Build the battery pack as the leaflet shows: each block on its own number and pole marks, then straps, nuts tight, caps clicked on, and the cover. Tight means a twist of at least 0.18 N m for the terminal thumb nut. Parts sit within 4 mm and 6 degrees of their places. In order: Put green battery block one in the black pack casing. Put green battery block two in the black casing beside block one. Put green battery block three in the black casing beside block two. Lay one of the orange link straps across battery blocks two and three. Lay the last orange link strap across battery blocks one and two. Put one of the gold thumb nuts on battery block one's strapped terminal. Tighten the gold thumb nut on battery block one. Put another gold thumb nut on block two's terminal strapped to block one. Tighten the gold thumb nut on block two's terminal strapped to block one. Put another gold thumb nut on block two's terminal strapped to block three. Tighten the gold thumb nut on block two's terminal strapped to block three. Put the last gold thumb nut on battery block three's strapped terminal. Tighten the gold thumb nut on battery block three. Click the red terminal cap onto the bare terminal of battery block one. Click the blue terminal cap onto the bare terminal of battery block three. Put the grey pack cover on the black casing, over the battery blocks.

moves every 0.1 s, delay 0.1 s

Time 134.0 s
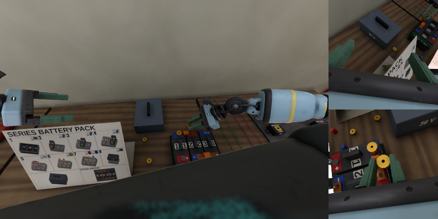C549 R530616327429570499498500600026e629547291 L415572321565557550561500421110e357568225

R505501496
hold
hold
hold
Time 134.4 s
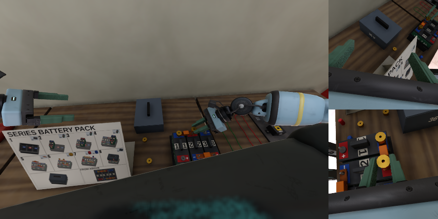C549 R534617323429570495492500600026e632547287 L415572321565558550561500421110e358568225

hold
R500500501
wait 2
R501501500
hold
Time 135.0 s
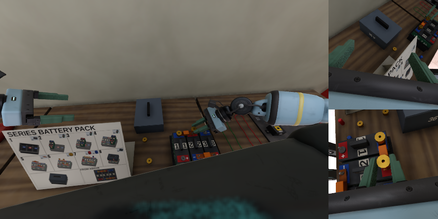C549 R534617323429570495492500600026e631547287 L415572321565558550561500421110e358568225

hold
R499504500
R498509500500499499500
R498509501
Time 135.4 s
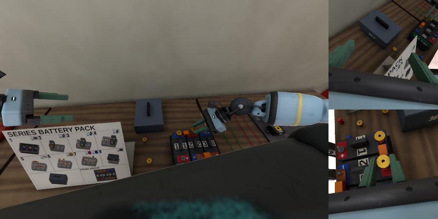C549 R534618323429570495492500600026e631548287 L415572321565558550561500421110e358568225

R500506501500500500500
R501503500
R501502500
R501502500
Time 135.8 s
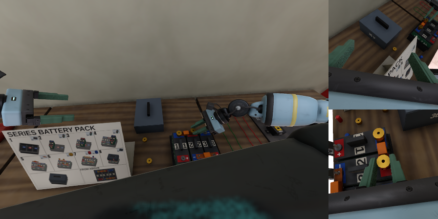C549 R533621323430571494491500600026e630548289 L415572321565558550561500421110e358568225

R501502500
R500502500
R499502500
hold
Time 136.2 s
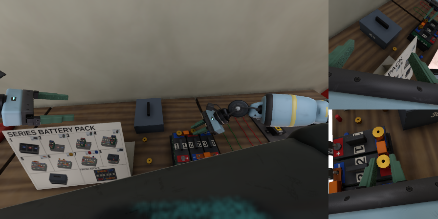C549 R533622323430571494492500600026e630549289 L415572321565558550561500421110e358568225

hold
R500500500
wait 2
R500502500
R500503500500500500510
R500503500
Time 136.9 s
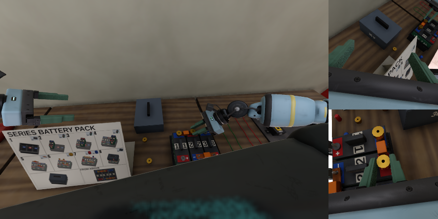C549 R533623323430571494492500600026e630549289 L415572321565558550561500421110e358568225

hold
hold
R500500500500500499500
R500500500500500493500e495491508
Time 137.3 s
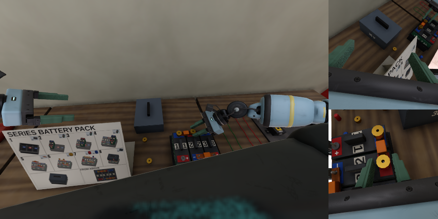C549 R533623323430571494492500600036e630549289 L415572321565558550561500421110e358568225

R500501500501500486500
R500501501502500483500
R500502500501500482500
R501502500501500482500
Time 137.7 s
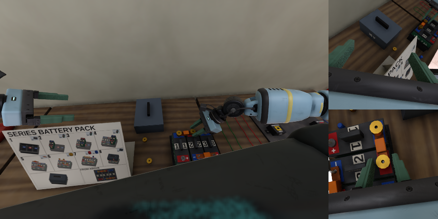C549 R533623323445583495491500600036e627545294 L415572321565558550561500421110e358568225

R501502501502501483500
R500501501502501483500e482496519
R500501500501500483500
R500502500501500483500
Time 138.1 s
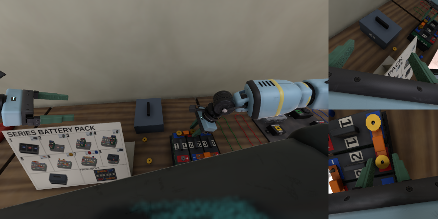C549 R534624323469595497492500600036e619541302 L415572321565558550561500421110e358568225

R500501501502500483500
R500502500502500483500
R500501500502497484500
R500501500502478490500
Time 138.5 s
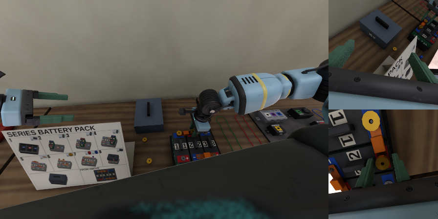C549 R534625324494600500491500600036e608537312 L415572321565558550561500421110e358568225

R500500500501457496500e490493505
R501500499500448499500
R500500500500454499481
R500501500500492500500
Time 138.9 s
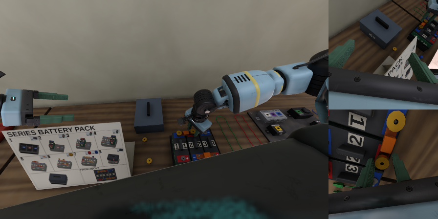C549 R534625324500600500435500576035e602535315 L415572321565558550561500421110e357568225

R499500500500531501500e501501500
R498500501500550501500
R498500501500554501500
R498500501501555501500e502503499
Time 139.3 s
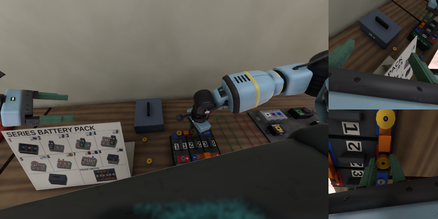C549 R534625323501600500473501596026e603535315 L415572320565558550561500421110e357568225

R498500501501555501500
R498500501501555502500
R498500501501548502510e503503499
R498499501501511501508
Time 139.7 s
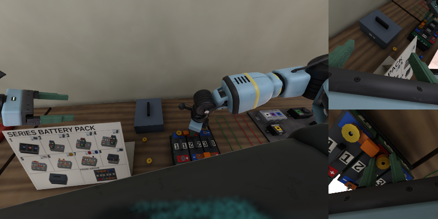C549 R534625323501600499542500591026e603538315 L415572321565558550561500421110e357568225

R498499501500470500500
R498500500500450500500
R500500500500447500500e499495500
R501500500500446500500
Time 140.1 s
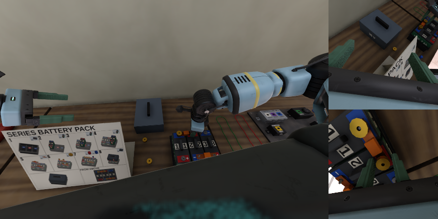C549 R534625323500600500509500600034e603537315 L415572321565557550561500421110e358568225

R500500500500446500500e498494500
R500501500500447500500
R500499501500454500483
R500500500500491499500
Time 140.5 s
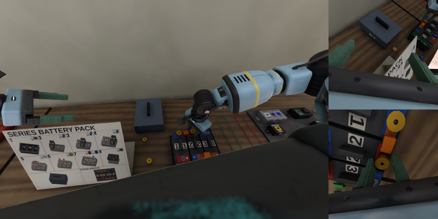C549 R534625324500600500436500577034e602535315 L415572321565557550561500421110e358568225

R500500499500531500500e499501501
R498500500500550501500
R498500501500554501500
R498500501501555501500e501503499
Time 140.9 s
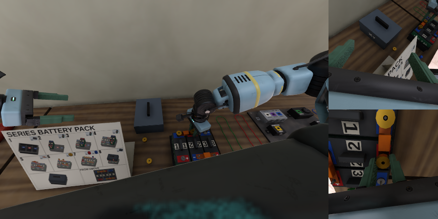C549 R534625323501600500463501593025e603535315 L415572321565558550561500421110e357568225

R498500501501556501500
R497500501501555501500
R497500502501548501510e502503500
R498500502501510501509
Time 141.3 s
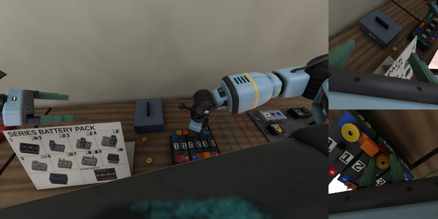C549 R534625324501600499550500587025e603538315 L415572321565558550561500421110e357568225

R499500501501470500500
R498499500500451500500e499495501
R499500500500446500500
R500500500500446500500e499495500
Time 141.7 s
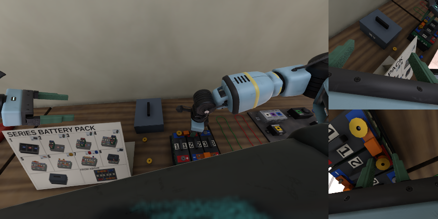C549 R534625324501600500520500598034e603537315 L415572321565558550561500421110e358568225

R501500500500446500500
R500500500500446499500
R500501500500454499482e498496501
R500499500500491500500
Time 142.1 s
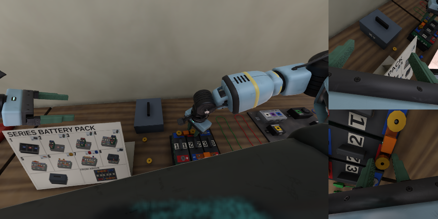C549 R534625324500600500435500576033e602536315 L415572321565558550561500421110e357568225

R499499500500531501500
R498499501500551501500e501503500
R498499501500555501500
R498499501501555501500
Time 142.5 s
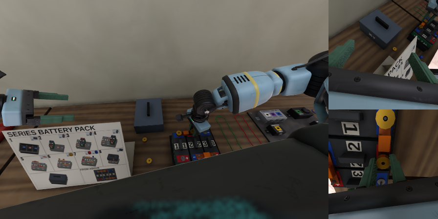C549 R534625323501600499473501596026e602536315 L415572321565558550561500421110e357568225

R498499501501555501500e502503499
R498499501501555501500
R498499501501547501510
R498499502501510501508e501499500
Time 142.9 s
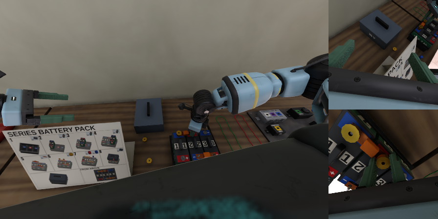C549 R534626324501600499550500587027e603538315 L415572321565558550561500421110e357568225

R499500501500470501500
R498500500500450500500
R500499499500447500500e499495500
R500500500500446500500
